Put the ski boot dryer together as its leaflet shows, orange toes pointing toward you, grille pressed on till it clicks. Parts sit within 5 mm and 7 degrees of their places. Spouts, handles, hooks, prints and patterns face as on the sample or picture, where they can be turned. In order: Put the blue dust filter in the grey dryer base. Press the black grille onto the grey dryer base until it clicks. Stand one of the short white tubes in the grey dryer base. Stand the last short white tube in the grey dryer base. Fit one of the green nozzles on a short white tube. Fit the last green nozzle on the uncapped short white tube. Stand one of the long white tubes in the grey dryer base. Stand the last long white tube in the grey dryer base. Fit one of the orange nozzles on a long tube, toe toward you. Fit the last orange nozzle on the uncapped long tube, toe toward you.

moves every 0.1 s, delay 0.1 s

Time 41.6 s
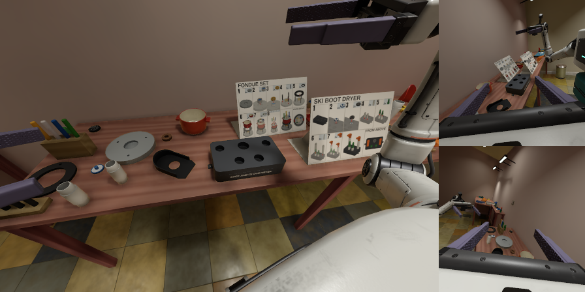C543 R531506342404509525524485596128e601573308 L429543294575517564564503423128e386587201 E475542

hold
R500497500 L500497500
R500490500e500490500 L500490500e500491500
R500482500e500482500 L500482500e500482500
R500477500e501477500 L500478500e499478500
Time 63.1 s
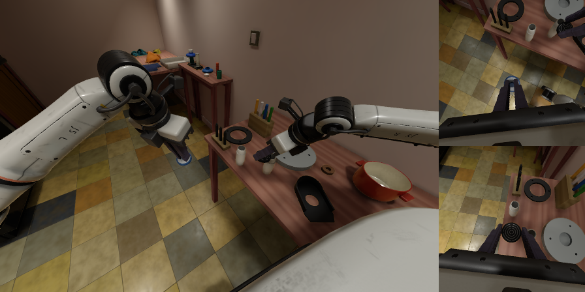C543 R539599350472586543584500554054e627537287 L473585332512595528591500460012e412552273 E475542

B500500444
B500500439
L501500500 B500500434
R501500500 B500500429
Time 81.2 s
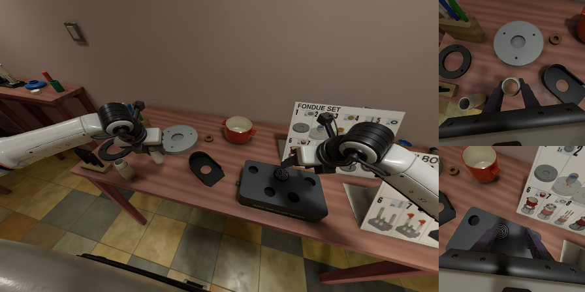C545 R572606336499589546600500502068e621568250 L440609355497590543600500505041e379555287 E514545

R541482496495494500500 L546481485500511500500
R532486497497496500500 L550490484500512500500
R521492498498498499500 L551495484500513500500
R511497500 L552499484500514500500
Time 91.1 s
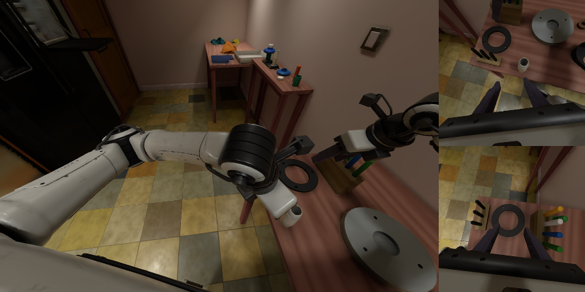C545 R589598335496592539599500511068e625562250 L534599300536591521549500413065e445564317 E514545

B523501521
R501499498501501500500 B510500510
L500499498
R501499498
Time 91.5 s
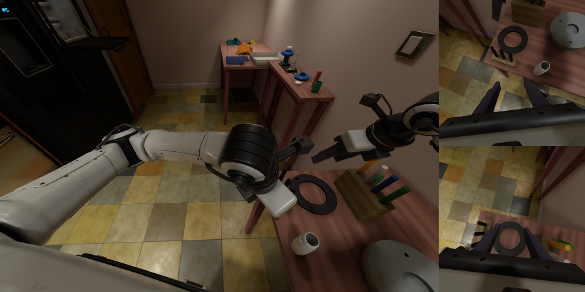C545 R589598334496592539599500510068e625562245 L534599300536591520549500413065e446565315 E514545

hold
hold
hold
hold
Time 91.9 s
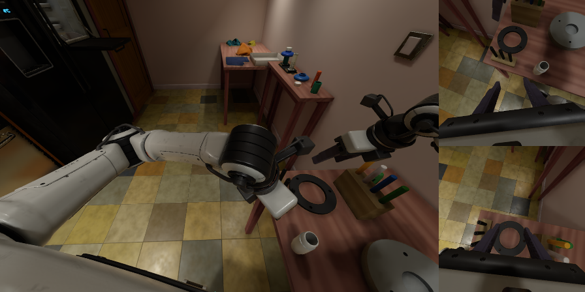C545 R589598335496592540600500510068e625562246 L534599300536591521549500413065e446565316 E514545

E497500
E479500
E449500
E415500
E387500
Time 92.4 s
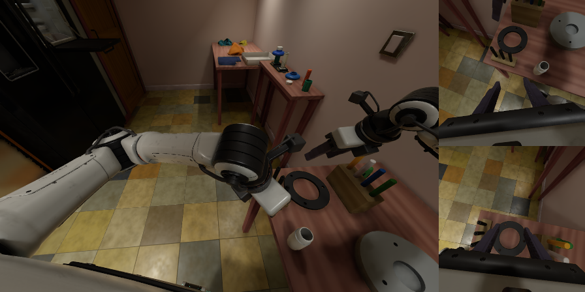C545 R576598345491592539598500522068e623562261 L525599304534591525560500420065e436565308 E506545

E369500
E366500
E376500
E401500
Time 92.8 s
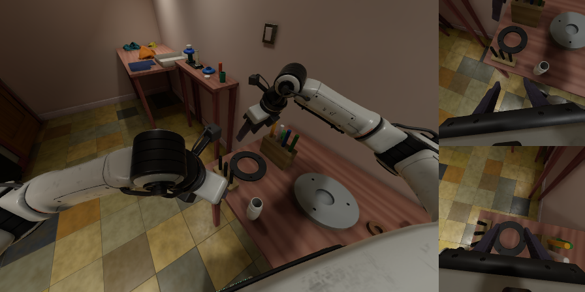C545 R506598368472592529571500570068e590562321 L485599307515591539593500463065e406565264 E475545

E435500
hold
hold
hold
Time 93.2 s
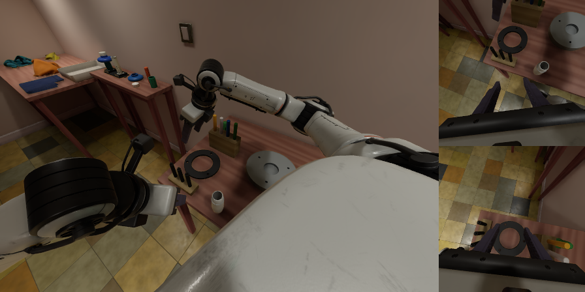C545 R468598364465592520549500587068e562562343 L465599299504591542600500491065e402565236 E458545

hold
hold
hold
R500488502500499500500 L509501503500501500500
R501475507 L519501507500503500500
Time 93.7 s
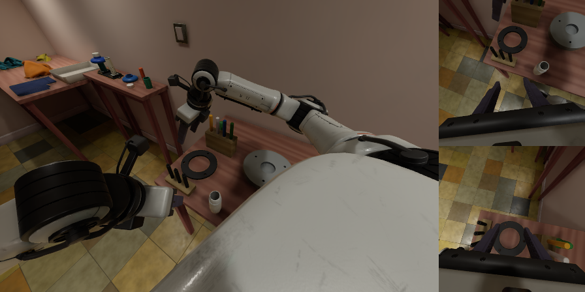C545 R467596365465592519548500588068e561561344 L466599300504591542600500491065e403565236 E458545

R502470520500498500500 L531502512500507500500
R503472534500496500500 L539504515500509500500
R504481544500496501500 L543505516500510500500
R507492549500496501500 L543506516501511500500
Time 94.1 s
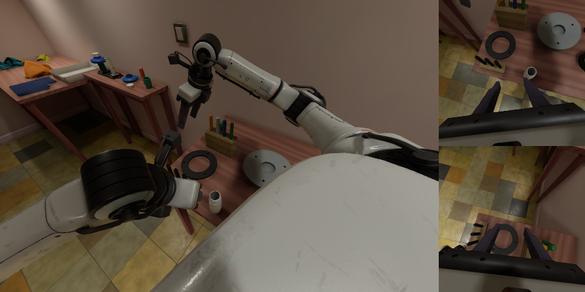C545 R468585378464592517543500590068e558555346 L482600306509591540598500479065e413564247 E458545

R512498549501496501500 L540510515501511500500
R518499547501496501500 L535512513501509499500
R527500542501495500500 L523513508500506499500
R535501535501495500500 L512512504500503499500
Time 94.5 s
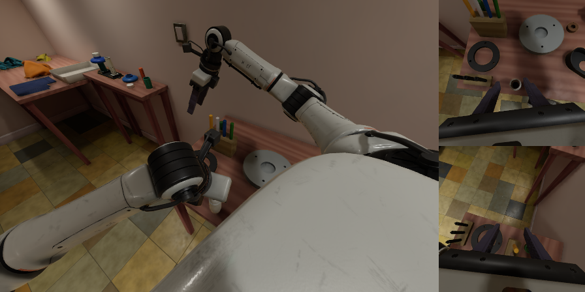C545 R476584398462591514537501593068e557552347 L496605311514591539594500466065e422565253 E458545

R541503528501496501500 L505507502
R544507523501496501500
R540519518501496500500
R533533514501496500500
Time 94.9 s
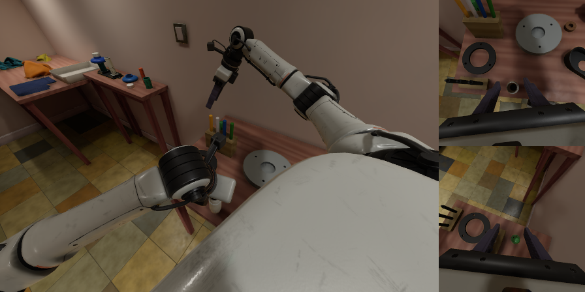C545 R494589409460591512530500595068e566552345 L498607312515591539594500465065e423566253 E458545

R522542510501496500500
R513544506500497500500
R505536502500498500500
R501525501
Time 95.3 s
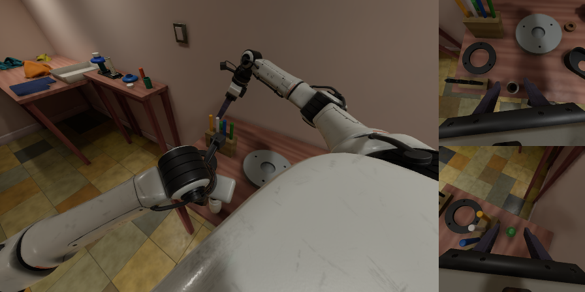C545 R501606412459591511525500597068e570557343 L498607312515591539594500465065e423566253 E458545

R500513500
R500504500500500500500
hold
hold
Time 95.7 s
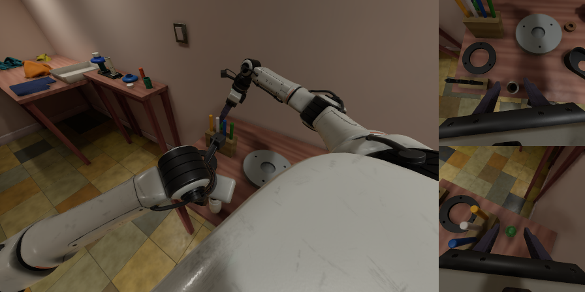C545 R501610412459591511525500597068e570558343 L498607312515591539594500465065e423566253 E458545

L499510499
L498520499500500501500
L498523499
L499522500
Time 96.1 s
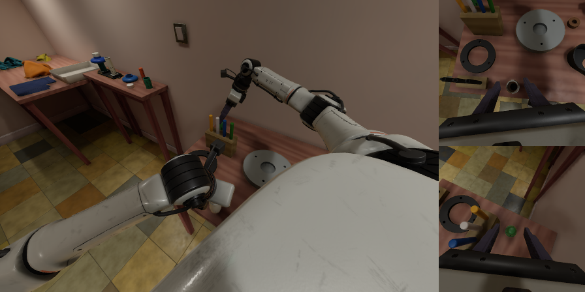C545 R501609412459591511525500597068e570558343 L497614311514591539594500465065e422569251 E458545

L500520500
L500518500
L500517500
L500517500
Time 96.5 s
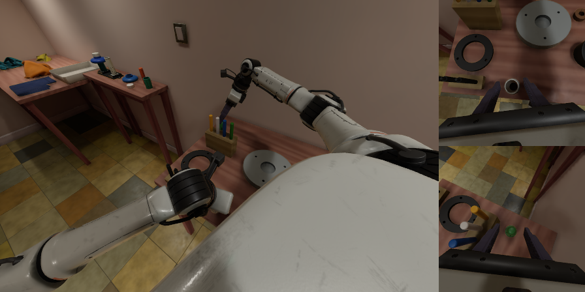C545 R501609412459591511525500597068e570558343 L497622311514591539594500465065e422572249 E458545

L499517500
L500516500
L500509500
hold
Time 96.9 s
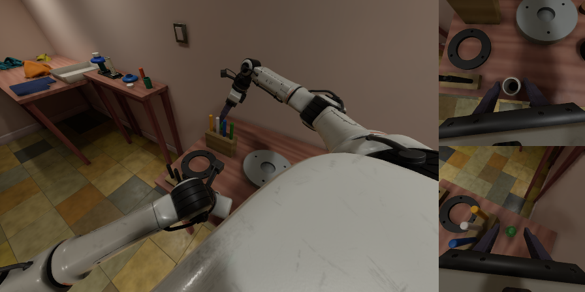C545 R501609412459591511525500597068e570558343 L497629311514591539594500465065e422575248 E458545

hold
hold
hold
L500500500501500500462
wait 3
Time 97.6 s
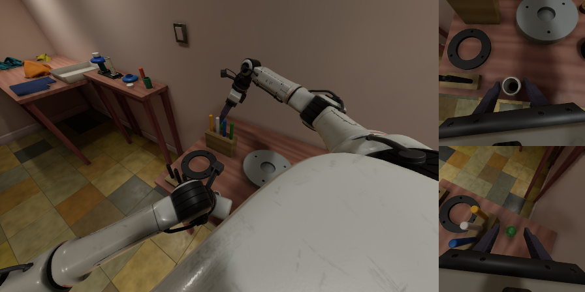C545 R501609412459591511525500597068e570558343 L497629311514590540594501465065e422575247 E458545

hold
hold
hold
hold
R500512500
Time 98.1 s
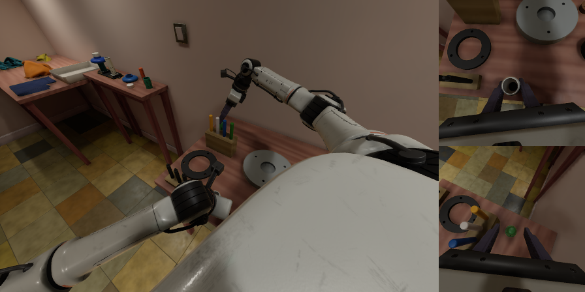C545 R501609412459591511525500597068e570558343 L497629311514590540594501465041e422575247 E458545

R499525501
R499531501
R500529501
R500526500
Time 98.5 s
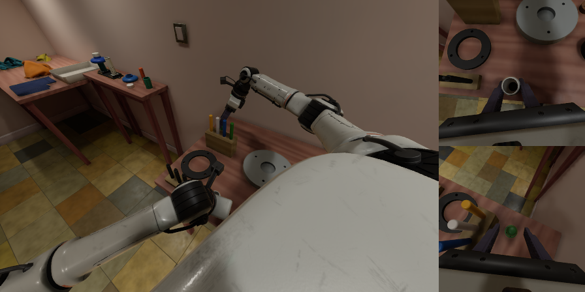C545 R501620412459591510525500597068e569562342 L497629311514590540594501465041e422575247 E458545

R499523500
R500521500
R501520500
R500520500
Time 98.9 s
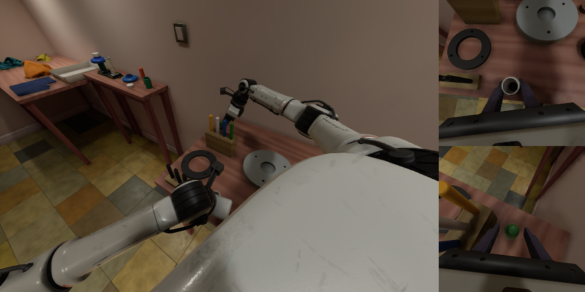C545 R501630412459591510525500597068e568565341 L497629311514590540594501465041e422575247 E458545

R500519500
R500512500
R500504500
hold
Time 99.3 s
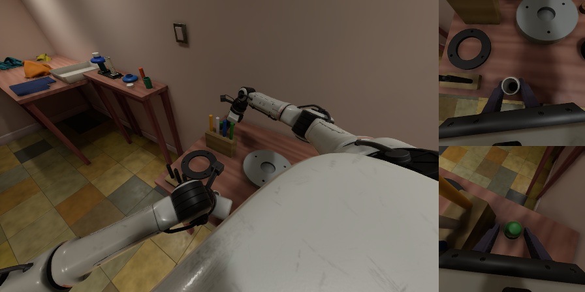C545 R501636412459591510525500597068e566567340 L497629311514590540594501465041e422575247 E458545

hold
R500500500500499500462
hold
hold
hold
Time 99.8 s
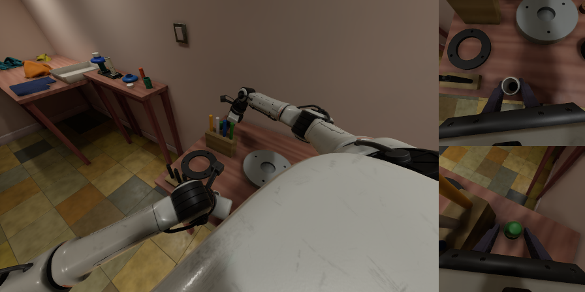C545 R501636412459591510524500597068e566567341 L497629311514590540594501465041e422575247 E458545

hold
hold
hold
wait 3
R500493500 L500493500
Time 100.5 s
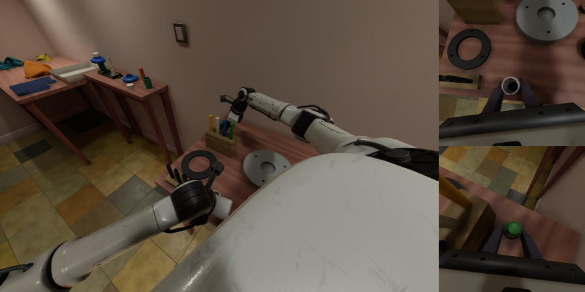C545 R501636412459591510524500597045e566567341 L497629311514590540594501465041e422575247 E458545

R498484501 L500484500
R491472501 L497470501499498500500
R483464502 L491458504499495500500
R474462503 L482454506500493500500
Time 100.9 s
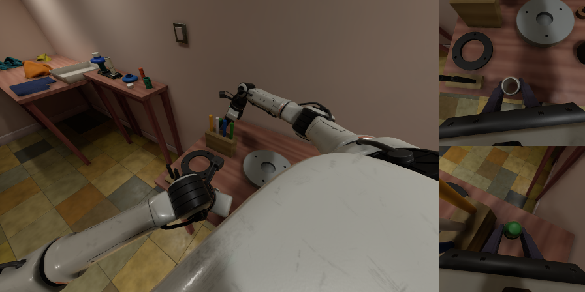C545 R498628412459591510524500597045e565564342 L496619312513591540595500468041e421570250 E458545

R468465503 L474457509500492500500
R466466500 L467462512500491500500
R467465495 L462467513500490500500e487486497
R471464487501499501500 L458472515500490500500
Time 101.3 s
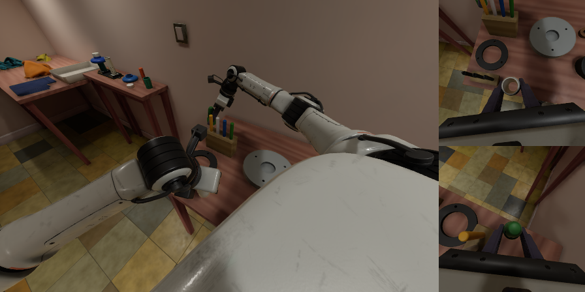C545 R485612413459591510524500597045e555558346 L484600316509591541598500480041e416562250 E458545

R475464479 L455476516500490500500
R481465474 L453480516500490501500
R484466470 L453483516500490501500
R487467468499499500500 L452486516500490500500
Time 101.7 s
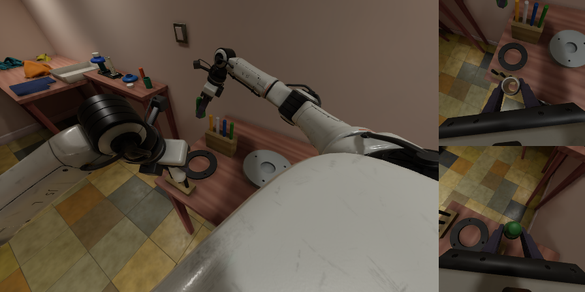C545 R474596403459590511524499597045e556555346 L463591323502591542600500495041e410556247 E458545

R490471469 L451487517501490500500
R493478475 L452489517501492500500
R496485483 L456491516500493501500
R498493492 L465494512500495501500
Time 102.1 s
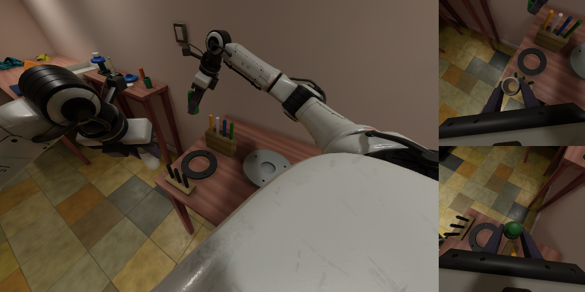C545 R471584391459590511523499597045e557552347 L442585330497591542600500508041e405551244 E458545

L476496508501497501500
L487498504501498500500
L496499501500499500500
hold
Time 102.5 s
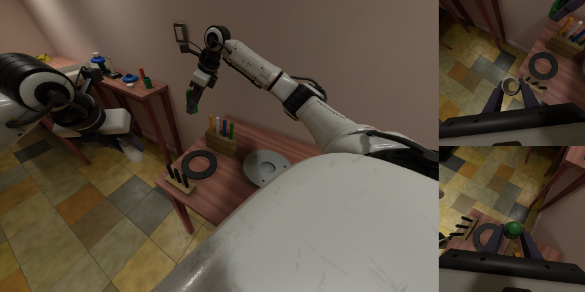C545 R470583390458590510523500597045e557552347 L433584333495591542599500513041e404550243 E458545

hold
hold
hold
L501500500
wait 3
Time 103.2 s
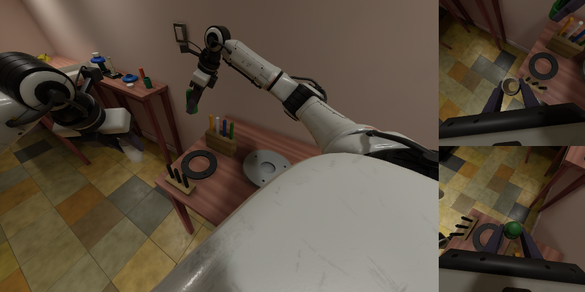C545 R470584390458590510523500597045e557552347 L434584333495591542599500513041e404550243 E458545

B498500500
B495500501
B489500503
B484500504
B478500505
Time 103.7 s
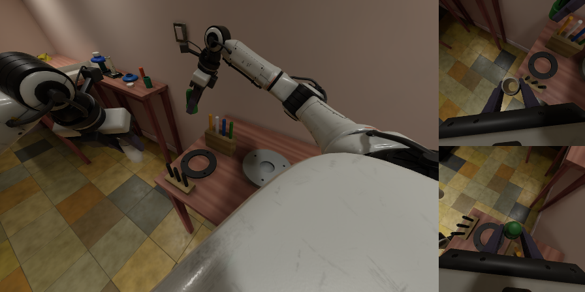C545 R470584390459590510523500597045e557552346 L434584333495591541599500513041e405550242 E458545

B473500506
B468500508
B463500509
B458499510
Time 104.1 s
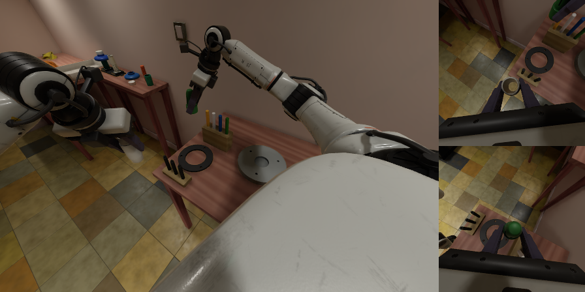C545 R470584390458590510523500597045e558552345 L434584333495591542599500513041e405550241 E458545

B454499512
B450499513
B446500513
B442500514
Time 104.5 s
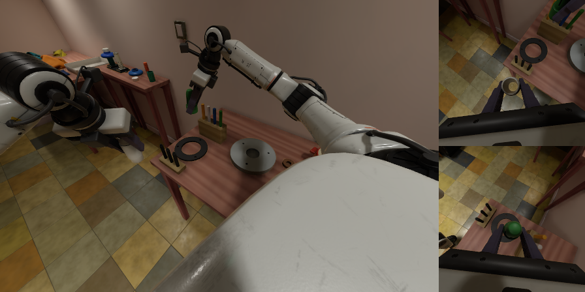C545 R470584390459590510523500597045e558552344 L434584333495591542599500513041e406550240 E458545

B439499515
B436499516
B434499516
B432499517
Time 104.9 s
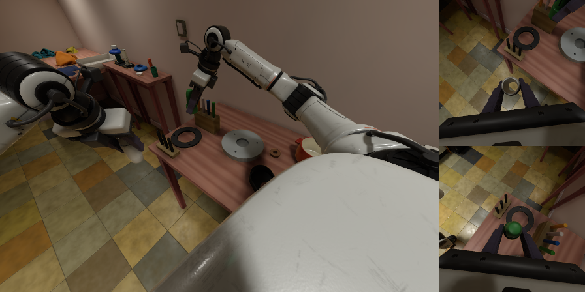C545 R470584390458590510523500597045e558552344 L434584333495591542599500513041e406550240 E458545

B430499517
B428499517
B427499518
B427498518
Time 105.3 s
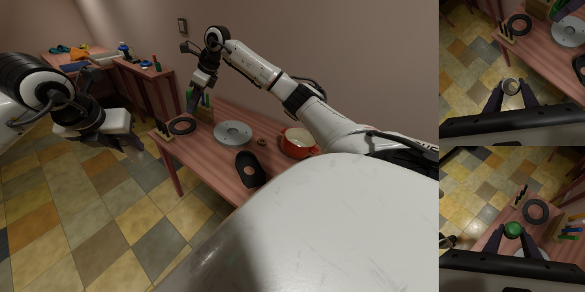C545 R470584390459590510523500597045e559552344 L434584333495591542599500513041e407550239 E458545

B427498518
B427499518
B428499518
B429499517
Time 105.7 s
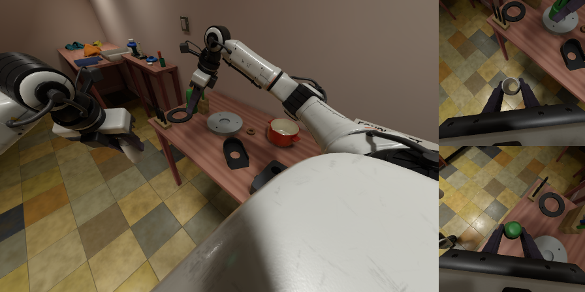C545 R470584390458590510523500597045e558552344 L434584333495591542599500513041e406550240 E458545

R500500500 B431499517
B433499517
B436499516
B438499515
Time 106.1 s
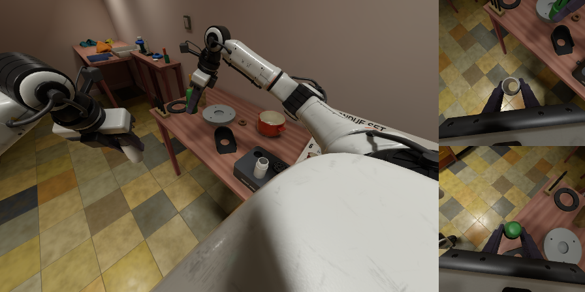C545 R470583390458590510523500597045e558552345 L434584333495591542599500513041e406550240 E458545

B441499514
B445499514
B449500513
B452500512
